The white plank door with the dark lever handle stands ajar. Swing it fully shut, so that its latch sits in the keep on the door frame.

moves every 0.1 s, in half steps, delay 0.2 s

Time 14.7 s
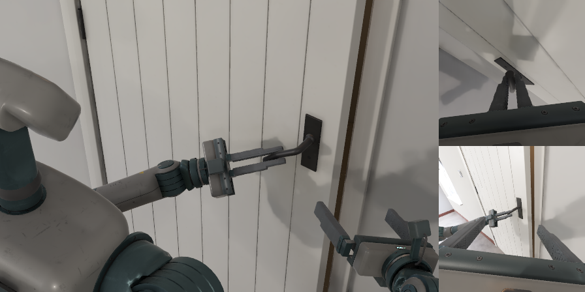C541 R557723465476528593595529516128e555749333 L537761550596474505480439576016e395784512

L533506529497490502500
R497498499 L525506520497492502500
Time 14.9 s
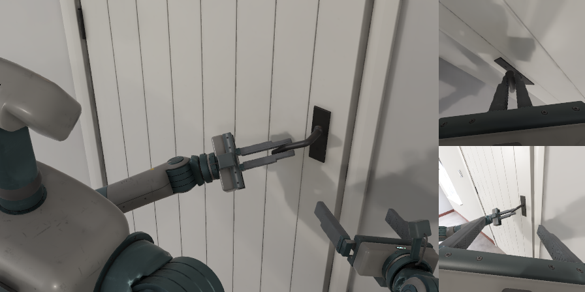C541 R558723465476528593595529516128e554749333 L541761555596474508477439575016e400783512

L521506513
L517506509497494502500
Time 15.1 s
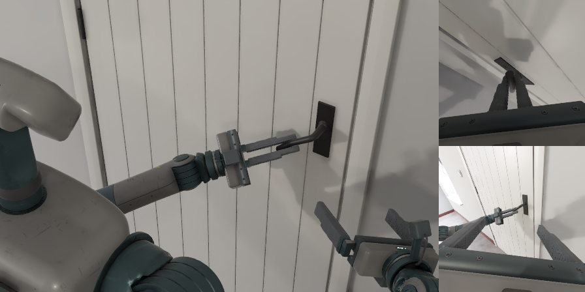C541 R557723465476528593595529516128e554749333 L543761558596473510475439575016e403782512

hold
hold
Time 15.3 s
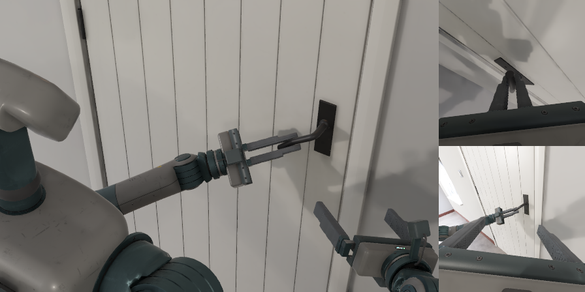C541 R557723465476528593595528516128e554749333 L543761558596474511475439575016e403782512

L515506505498498504500
R501500502 L512502509504498511500
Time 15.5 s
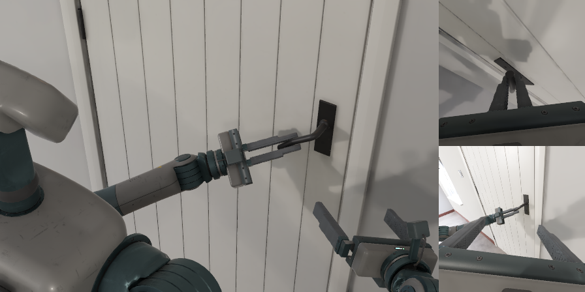C541 R557722465476527593595528516128e555749333 L543761558596474511474439575016e404782512

L509498511510498522500
L505492513516498532500
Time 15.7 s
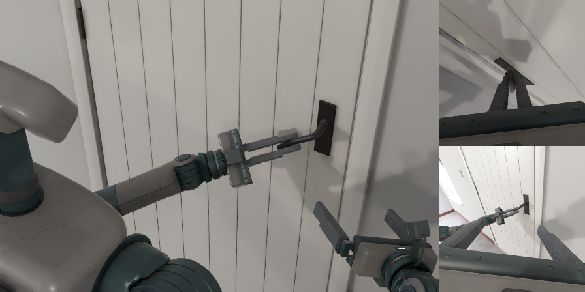C541 R557723465476528593595528516128e555749333 L543761558596474511474438575016e404782512

L504488511521500536500
R503502501 L504484511524500537500
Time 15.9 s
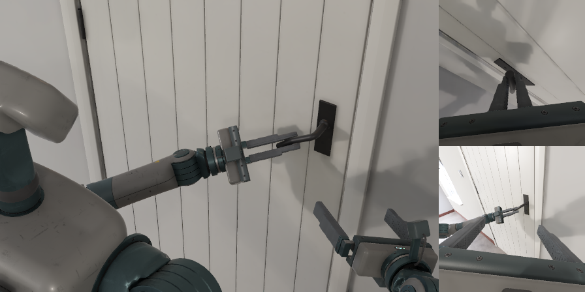C541 R557722465476527593595528516128e555749333 L543761559597481511478434572016e401780516

L504484511524502537500
L504484511526502536500e497314622
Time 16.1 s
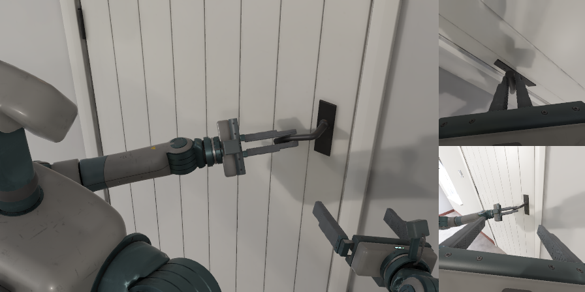C541 R557722465476528593595528516128e555749333 L542759560599494511488426567016e392763537

L506482510526502536500e516318595
L506482506524504537500e527328570
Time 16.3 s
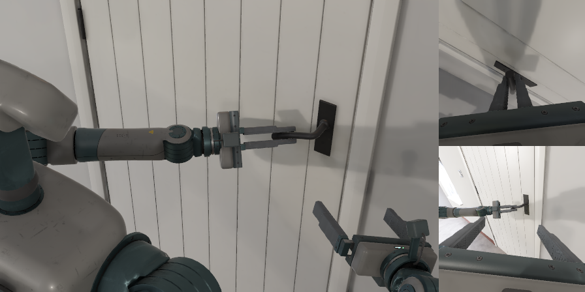C541 R557723465476528593595528516128e555749333 L541758560599502511494422563016e390754544

L504484502523504535500e533330553
L501486497521506532500e536350535
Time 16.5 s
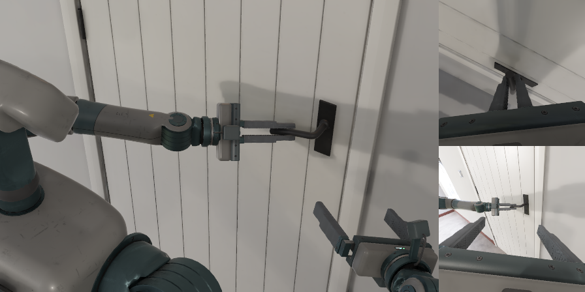C541 R557723465476528593595528516128e555749333 L540756561598512512503418557016e390737553

L500490493517506525534e534378519
L499494491513506518500
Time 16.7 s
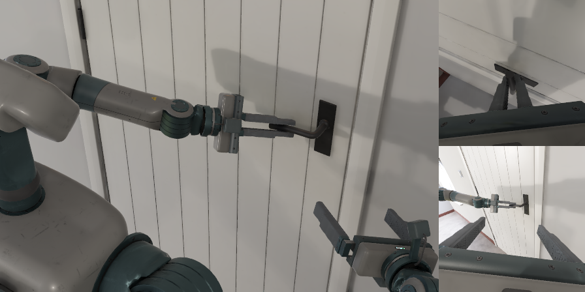C541 R557723465476528593595529516128e555749333 L540754561597523513513415551016e392720559

R499498498 L498496492
L485490495
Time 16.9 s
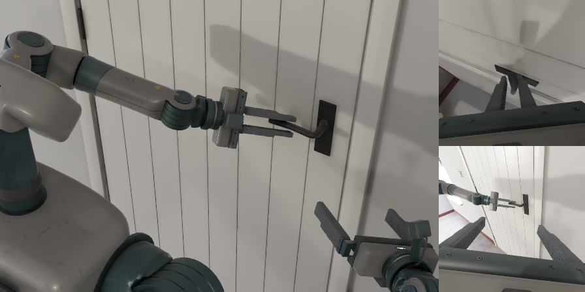C541 R558723465476528593595529516128e555749333 L540754561595530513520414547039e395708561

L470488492
L447482484
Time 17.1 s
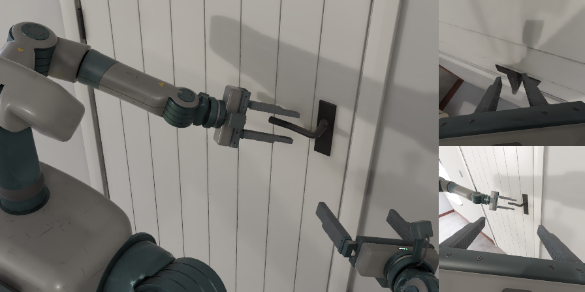C541 R558723465476528593594529516128e555749333 L540754560594532513523414545050e397703562

L425478474500500500540
L407474459500500500540
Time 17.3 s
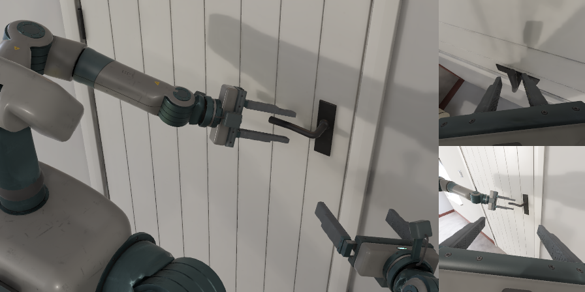C541 R558723465476528593594529516128e555749333 L537752559594532513523414545050e395702562

L399474445500500500540
R497498499 L402476434500502500540e417482500
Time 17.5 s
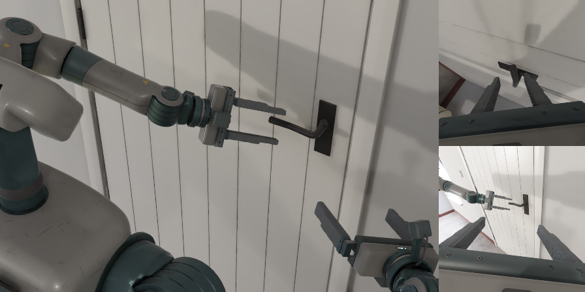C541 R558723465476528593594529516128e554749333 L530751557594532513523414545073e390700562

L407480431e428490495
L426486441e444494495
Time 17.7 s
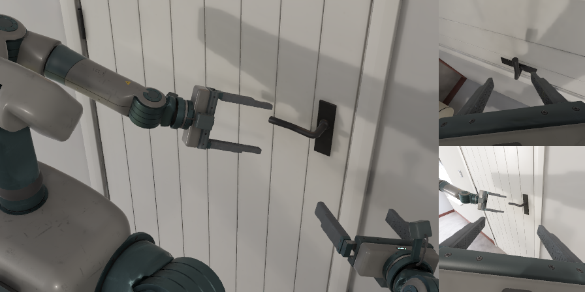C541 R558723465476528593594529516128e554749333 L519748551594532513523414545123e378698563

R497498499 L447490457e465498495
L472494475e485496497
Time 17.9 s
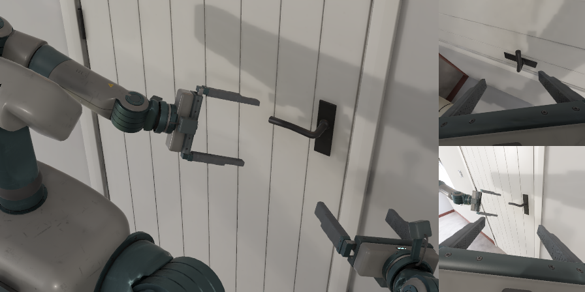C541 R558723465476527593594529516128e554749333 L513747546594532513523414545128e375697563

hold
L495498496
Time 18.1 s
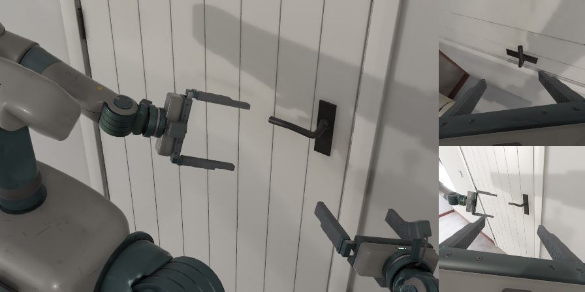C541 R558723465476528593594529516128e554749333 L509746543594532513523414545128e371697562

hold
hold
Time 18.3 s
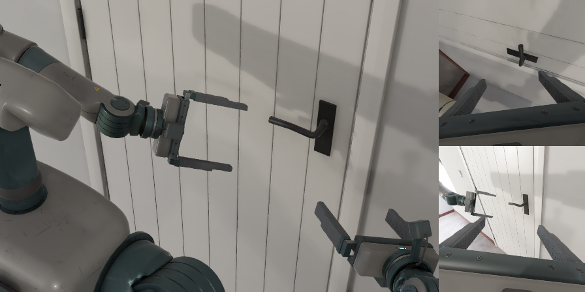C541 R558723465476528593594529516128e554749333 L508746542594532512523414545128e370697562

hold
hold
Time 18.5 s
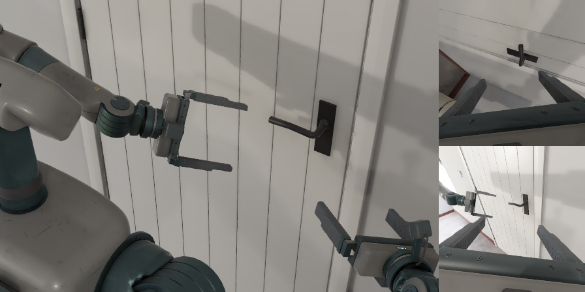C541 R558723465476528593594529516128e554749333 L508746542594532512524414545128e369696562

hold
hold
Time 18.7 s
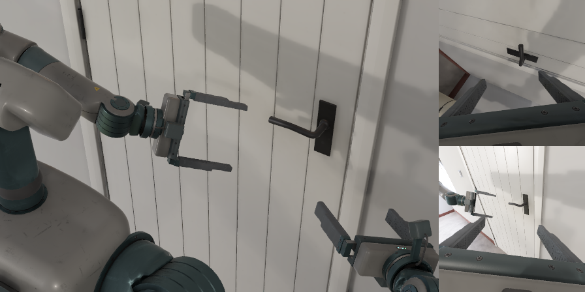C541 R558723465476528593595529516128e554749333 L508746542594532512524414545128e369696562

hold
hold
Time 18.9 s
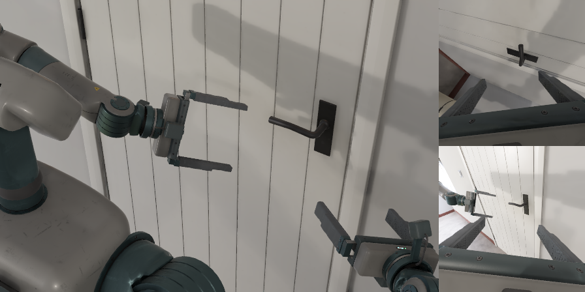C541 R558723465476528593594529516128e554749333 L508746542594532512524414545128e369696562

done
